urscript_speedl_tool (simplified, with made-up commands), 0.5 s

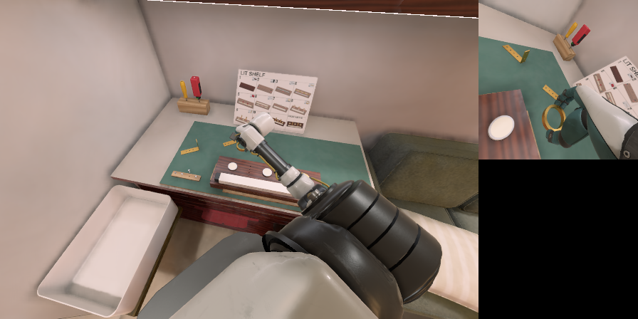R 17 596 547, 0 100 1, -47 -1 88, 51, tips 15 14 124, 24 79 125, 6 80 125, -10 43 56, -22 42 51. Base. Head -38 52. Camera 711, 0 79 61, 100 0 0

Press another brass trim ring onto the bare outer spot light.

speedl(in_tool([0.130, -0.085, 0.055, 0.00, 0.00, 0.00]), a=5)
rq_move(160)
set_thumb([0.000, 0.000, 0.000])
set_index([0.000, 0.000, 0.000])
set_middle([0.000, 0.000, 0.000])
set_ring([0.000, 0.000, 0.000])
set_little([0.000, 0.000, 0.000])
set_base([0.000, 0.000, 0.000])
set_head([0.00, 0.00])
